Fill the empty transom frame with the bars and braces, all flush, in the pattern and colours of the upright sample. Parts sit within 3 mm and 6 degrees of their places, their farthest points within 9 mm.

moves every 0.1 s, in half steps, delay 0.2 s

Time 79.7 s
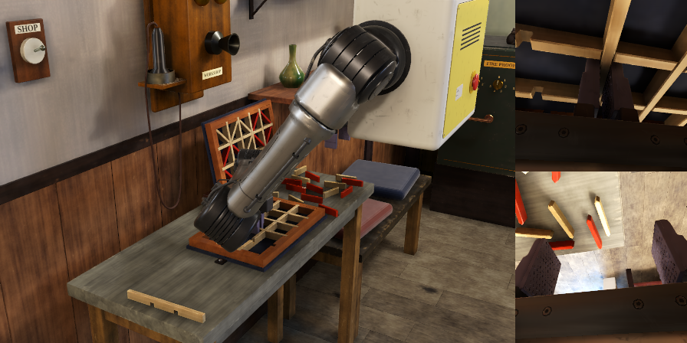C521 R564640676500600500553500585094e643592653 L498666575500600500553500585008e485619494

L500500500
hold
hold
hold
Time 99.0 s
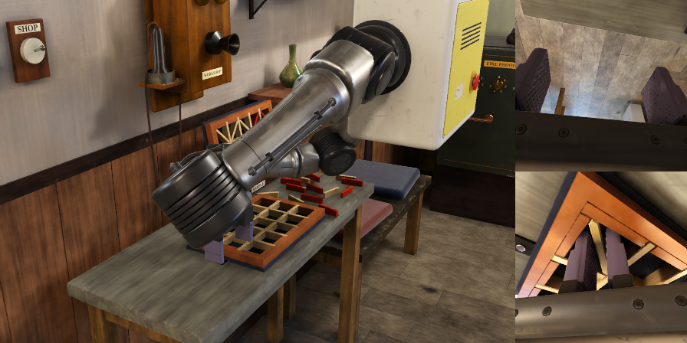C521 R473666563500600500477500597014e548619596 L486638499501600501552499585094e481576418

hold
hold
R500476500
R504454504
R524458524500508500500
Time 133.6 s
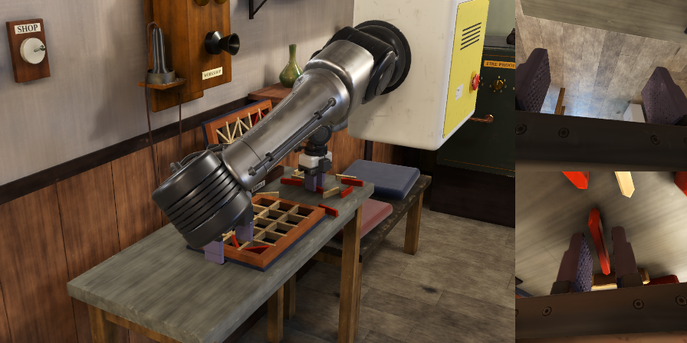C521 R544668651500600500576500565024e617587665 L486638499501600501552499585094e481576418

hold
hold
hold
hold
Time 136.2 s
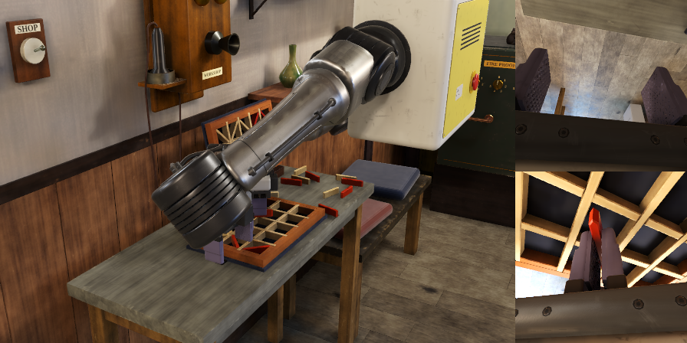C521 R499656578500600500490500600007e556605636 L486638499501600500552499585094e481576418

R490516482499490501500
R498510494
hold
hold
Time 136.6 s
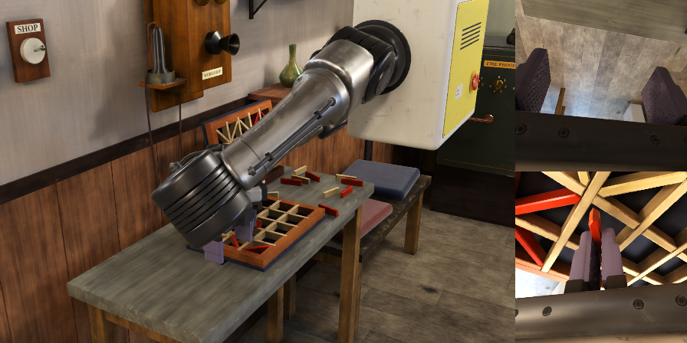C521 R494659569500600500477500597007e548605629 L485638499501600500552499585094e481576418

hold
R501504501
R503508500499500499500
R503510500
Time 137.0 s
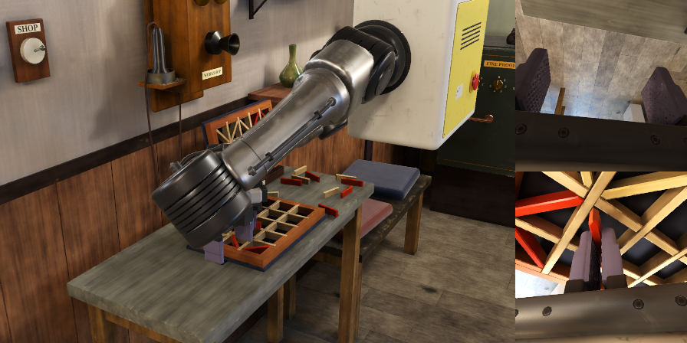C521 R493660568500600500477500597007e549605628 L486638499501600501552499585094e481576418

R500510500
R500518500
R500526500
R501526499
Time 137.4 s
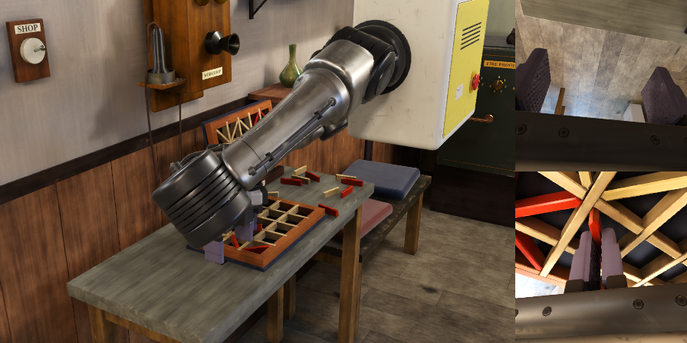C521 R494662568500600499477501597007e549606628 L486638499501600501552499585094e481576418

R503522500
hold
R500504500
hold
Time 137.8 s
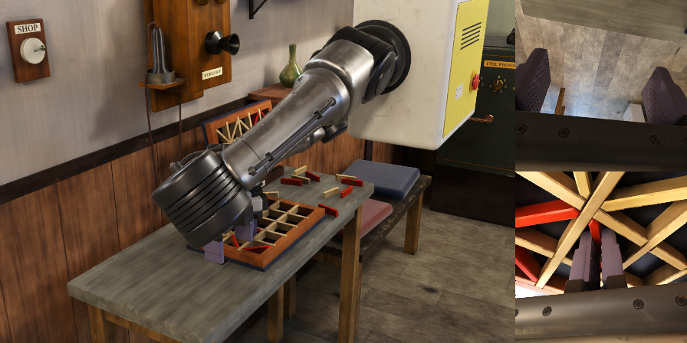C521 R494666568500600499477501597007e550607627 L486638499501600501552499585094e481576418

hold
hold
R500500500
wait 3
R500500500500500500510
R500500500500500500504
hold
hold
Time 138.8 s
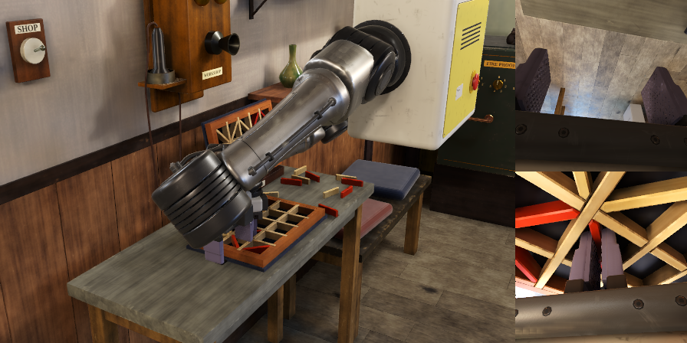C521 R494666568500600499477501597007e550607627 L486638499501600501552499585094e481576418

hold
hold
hold
hold
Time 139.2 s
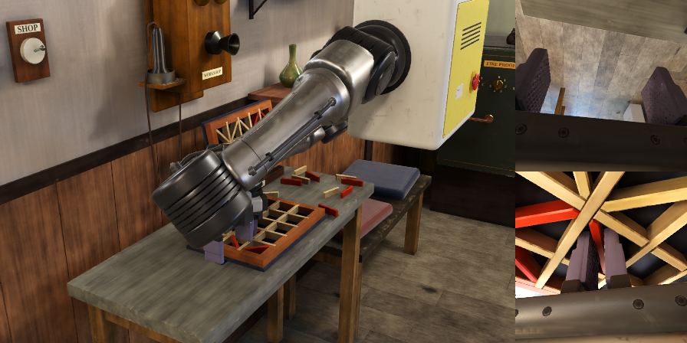C521 R494666568500600499477501597011e550607627 L486638499501600501552499585094e481576418

R500476500
R504454504
R523458525500494500500
R547478550500488500500
R570494569500482500500
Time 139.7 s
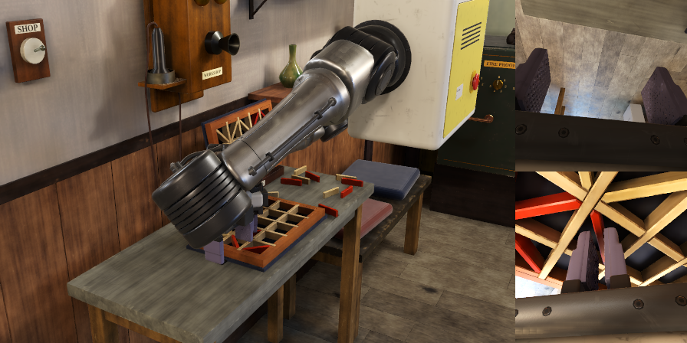C521 R494661569500600499477501597011e550606629 L486638499501600501552499585094e481576418

R580500578500480500500
R580500581501478499500
R577500581501478499500e576466574
R577500581500480500500
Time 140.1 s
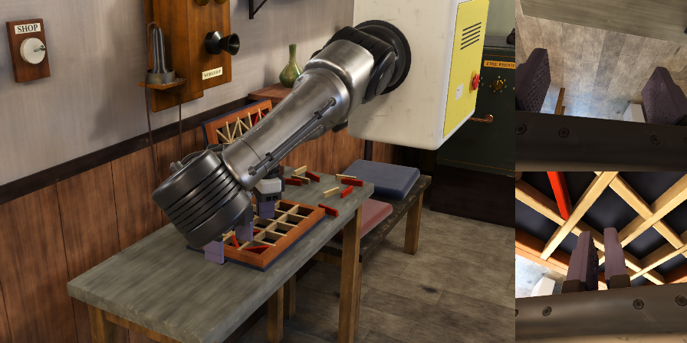C521 R507658582500600499466501594011e561603643 L486638499501600501552499585094e481576418

R580500581500480500500
R583502581501478499500
R580502581500478497500
R579500580499480499500
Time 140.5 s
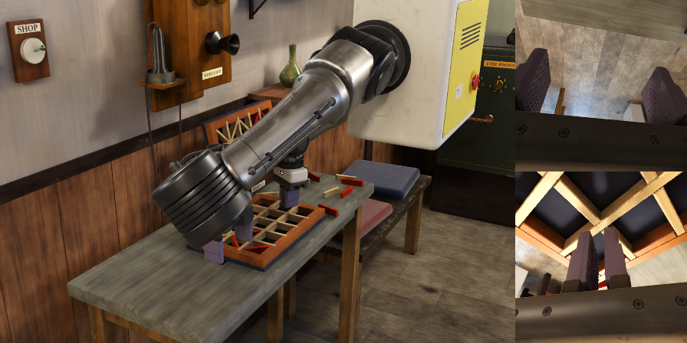C521 R524658599500600500451500587011e579596657 L485638499501600501552499585094e481576418

R579500580500480500500
R580500581500480500500
R580500581500478500500e592438525
R580502581500478500500e588436518
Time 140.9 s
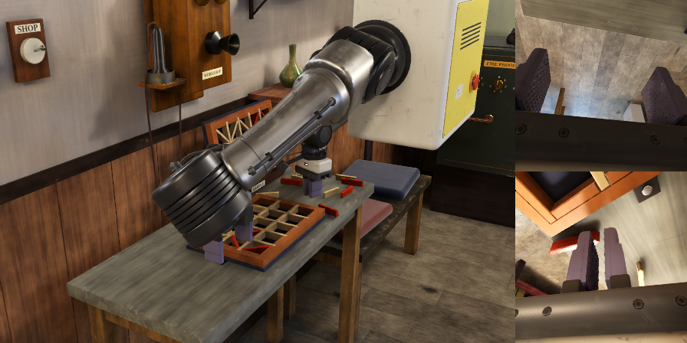C521 R541658616500600500438500579011e600586667 L486638499501600501552499585094e481576418

R577502581500480500500
R572504575501482499500
R566508565501482499500
R548512548500486500500
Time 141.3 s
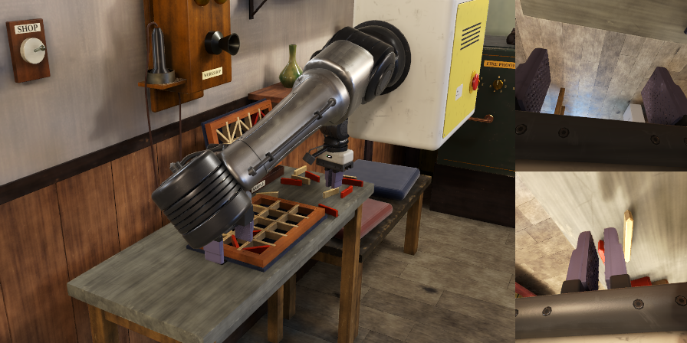C521 R558658634500600499427500568011e620572671 L486638499501600501552499585094e481576418

R529514530500492500500
R512510513
hold
R500502500
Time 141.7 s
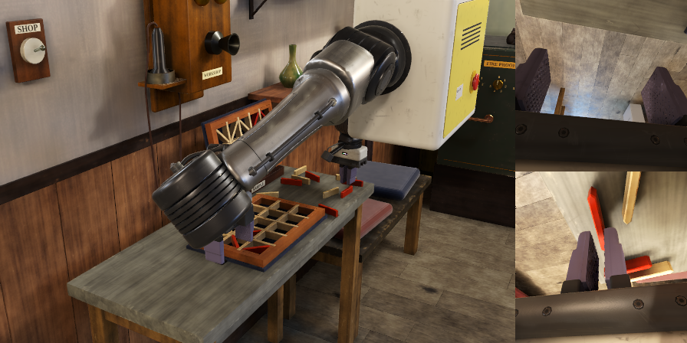C521 R569660645500600500420501560011e630566670 L486638499501600501552499585094e481576418

hold
R500500500500500500513
R497504497
R495508494500498500500
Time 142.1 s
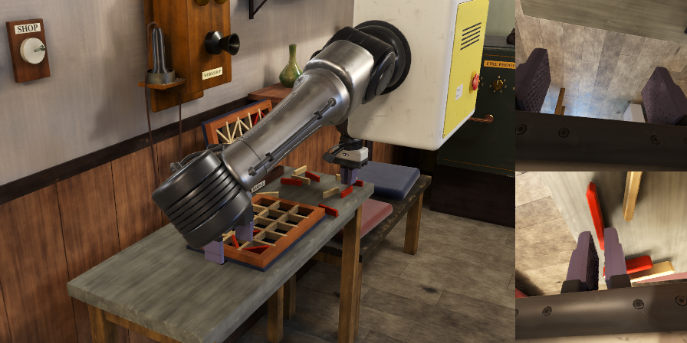C521 R569661645500600500420500560011e630566670 L486638499501600501552499585094e481576418

R495510491
R495510491
R496512493
R495512494
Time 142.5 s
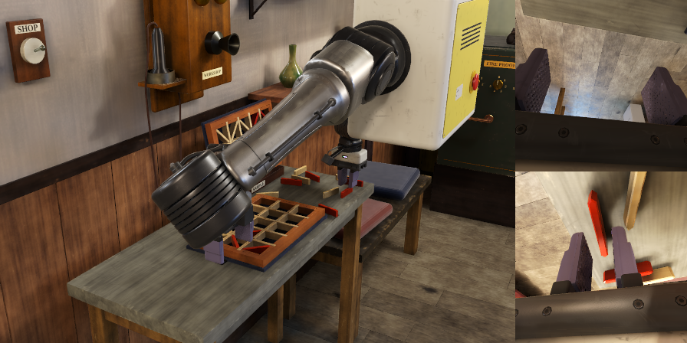C521 R568663644500600500420501559024e629567670 L486638499501600501552499585094e481576418

R497518497
R499524499
R501518499
hold
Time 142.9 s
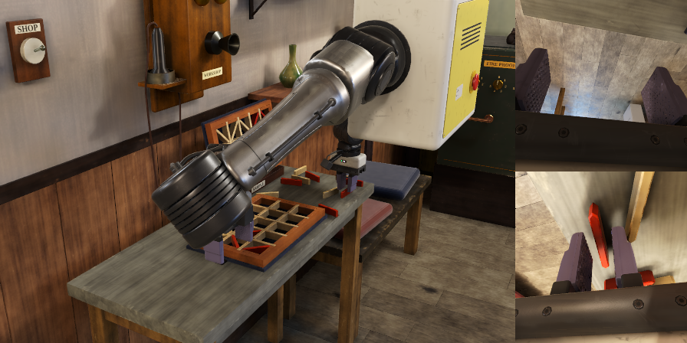C521 R568666643501600500420500559024e627570670 L486638499501600501552499585094e481576418

hold
hold
R499500501501500501476
hold
hold
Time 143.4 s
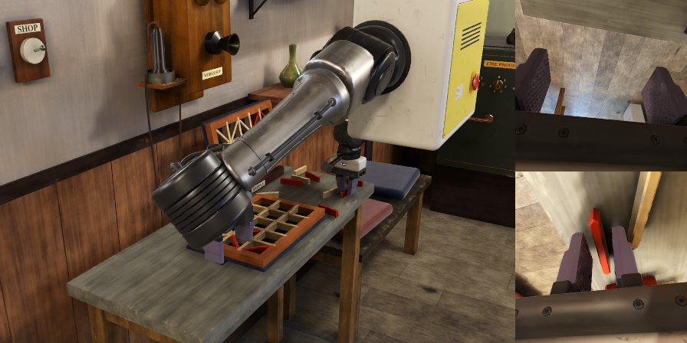C521 R568668643500600500420500559024e626571670 L486638499501600501552499585094e481576418

hold
hold
hold
hold
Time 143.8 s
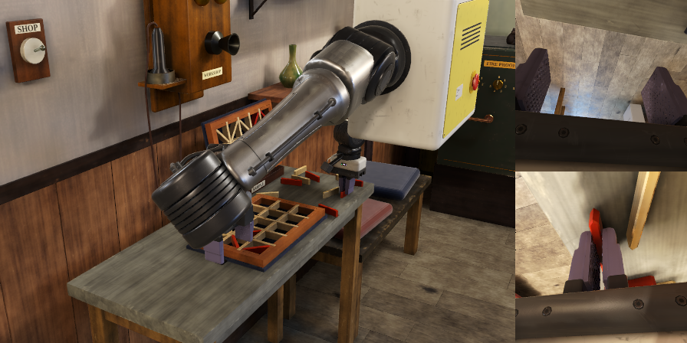C521 R568668643500600500420500559007e626571670 L486638499501600501552499585094e481576418

hold
R500470500
R496442496500498500500
R482442476500490500500
R465460451499484499500
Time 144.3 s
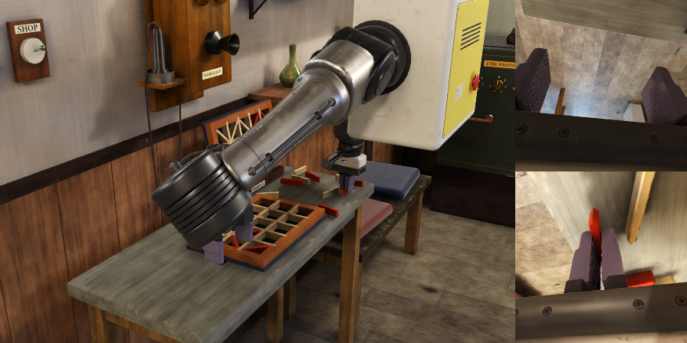C521 R567664643500600501419499559007e627570670 L486638499501600501552499585094e481576418

R445478426499478499500e439530506
R436492413500474500500e413544502
R432498408500472500500
R432500408499472501500
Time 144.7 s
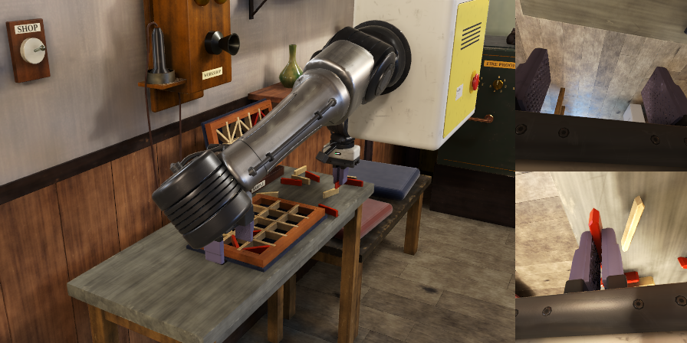C521 R559656631500600500412500548007e622571671 L486638499501600500552499585094e481576418

R432500408499474501500
R432500408500474500500
R432500408500474500500
R432500408500474500500
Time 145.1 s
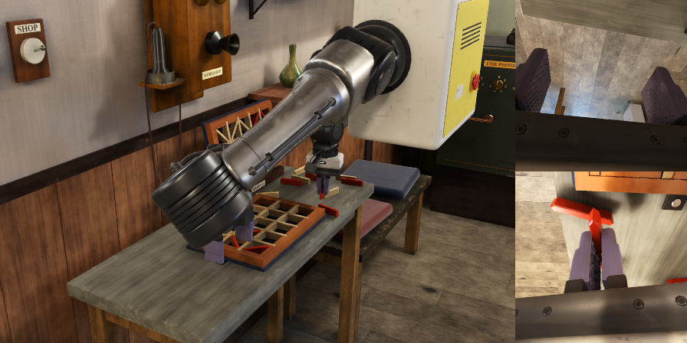C521 R545656612500600500405500530007e601582668 L486638499501600500552499585094e481576418

R432500408500472500500e388532452
R432500408500472500500e390526445
R432500411500474500500e396522440
R433500410500474500500
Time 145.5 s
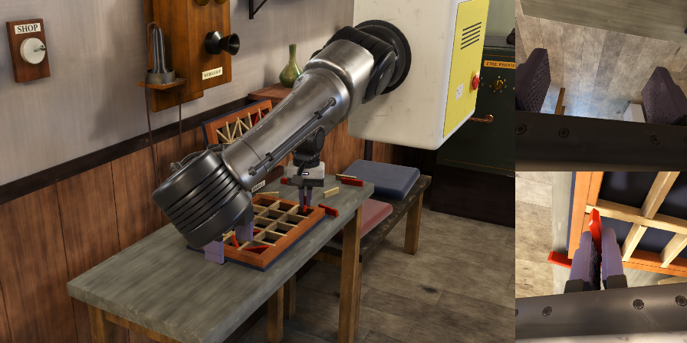C521 R530656592500600500400500510007e577591660 L486638499501600500552499585094e481576418

R433500410499472501500
R433502410499474501500
R441508421500478500500
R454512436500480500500
